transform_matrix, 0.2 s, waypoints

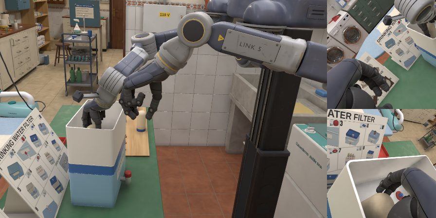R 545 43 282, 0 0 -100, 55 -84 0, 52, tips 15 13 125, 24 80 126, 6 80 126, -10 41 57, -22 42 51. L 391 326 470, 0 -1 -100, -94 35 0, 20, tips 15 -30 124, 24 -65 126, 6 -65 126, -10 -40 66, -21 -39 59. Base. Camera 418 972 740, -11 -92 -37, -99 10 6
right matrix: 0.837 0.548 0.004 0.545 0.548 -0.837 -0.003 0.043 0.002 0.005 -1.000 0.282; gripper: 0.052; thumb: 0.015 0.013 0.125; index: 0.024 0.080 0.126; middle: 0.006 0.080 0.126; ring: -0.010 0.041 0.057; little: -0.022 0.042 0.051
left matrix: -0.346 -0.938 -0.003 0.391 -0.938 0.346 -0.009 0.326 0.010 0.000 -1.000 0.470; gripper: 0.020; thumb: 0.015 -0.030 0.124; index: 0.024 -0.065 0.126; middle: 0.006 -0.065 0.126; ring: -0.010 -0.040 0.066; little: -0.021 -0.039 0.059
base: 0.000 0.000 0.000

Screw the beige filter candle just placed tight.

right matrix: 0.519 0.855 0.004 0.544 0.855 -0.519 -0.002 0.041 0.001 0.004 -1.000 0.282; gripper: 0.055; thumb: 0.015 0.012 0.125; index: 0.024 0.082 0.126; middle: 0.006 0.081 0.125; ring: -0.010 0.040 0.062; little: -0.022 0.041 0.055
left matrix: -0.347 -0.938 -0.004 0.391 -0.938 0.347 -0.007 0.325 0.008 0.001 -1.000 0.470
